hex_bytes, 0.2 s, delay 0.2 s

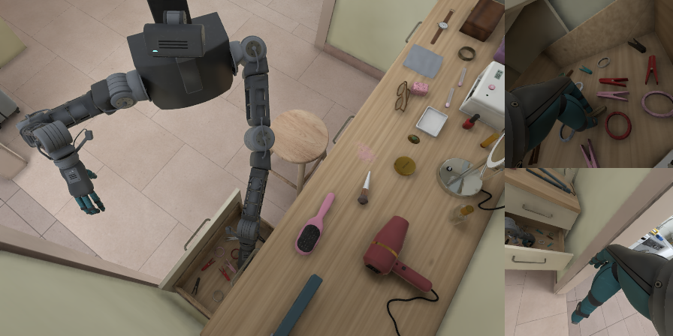R -511 988 349, 0 100 0, 34 0 -94, 96, tips 15 -12 123, 21 106 124, 4 106 125, -13 107 122. L -64 1473 195, 0 100 0, 8 0 100, 4, tips 17 -33 125, 16 -59 126, 7 -45 63, -10 -43 56. Base. Camera 1489, -2 92 40, 100 2 0

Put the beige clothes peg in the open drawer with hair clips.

800800800800800800000800800800800800800800800800800800800800800800800800800CAD7ED8387F37FE7917F180180D82880082784D800800800
